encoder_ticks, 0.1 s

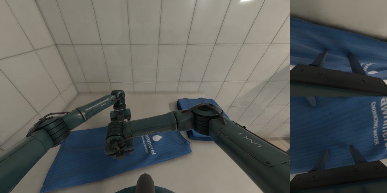R joints 74 -3 -101 92 -113 80 85, 353 107 832, 11 3 -99, 22 -98 -1, 66. L joints 64 18 -71 57 -98 102 -131, 492 130 830, -41 -9 -91, 22 -98 0, 66. Torso joints 403. Base. Head 0 36. Camera 117 0 1347, 81 0 -59, 0 -100 0
2894,2019,904,3089,767,2957,3018,66,2777,2254,1245,2695,934,3204,562,66,403,0,0,2048,2049,2458

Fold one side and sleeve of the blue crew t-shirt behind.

2891,2019,901,3086,763,2954,3017,66,2775,2253,1244,2694,933,3200,562,66,403,0,0,2048,2050,2458
